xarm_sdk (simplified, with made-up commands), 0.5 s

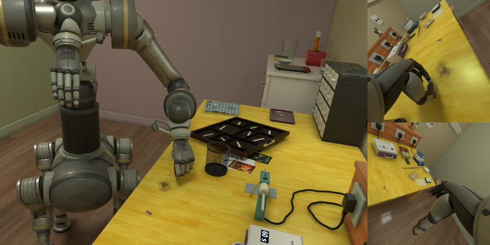R 556 38 290, 0 0 -100, 100 0 0, 81, tips 13 -10 103, 18 89 104, 3 90 105, -11 90 102, -24 88 86. L 528 315 18, 0 0 -100, -100 7 0, 4, tips 14 -27 90, 16 -49 92, 5 -37 55, -8 -35 50, -18 -34 45. Camera 1276 109 513, -89 26 -37, 25 97 6
right.set_servo_cartesian([556.5, 38.3, 290.0, -180.0, 0.0, 90.0])
right.set_gripper_position(850)
right.move_thumb(12.5, -10.3, 103.3)
right.move_index(17.8, 89.0, 104.3)
right.move_middle(3.3, 89.6, 105.3)
right.move_ring(-10.6, 89.9, 102.2)
right.move_little(-23.7, 87.8, 85.8)
left.set_servo_cartesian([528.2, 315.1, 18.4, -179.8, 0.3, -93.9])
left.set_gripper_position(37)
left.move_thumb(14.3, -26.6, 90.5)
left.move_index(15.8, -48.7, 91.5)
left.move_middle(5.4, -36.8, 55.4)
left.move_ring(-8.0, -34.7, 49.6)
left.move_little(-17.8, -34.0, 45.1)

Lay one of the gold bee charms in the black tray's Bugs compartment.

right.set_servo_cartesian([556.5, 38.2, 289.7, -179.9, 0.0, 90.0])
left.set_servo_cartesian([506.1, 337.3, 98.5, -176.5, 0.7, -88.2])
left.set_gripper_position(0)
left.move_thumb(15.3, -28.7, 89.4)
left.move_index(15.7, -46.7, 90.5)
left.move_middle(5.4, -37.0, 56.7)
left.move_ring(-8.0, -34.7, 50.6)
left.move_little(-17.8, -34.0, 46.1)
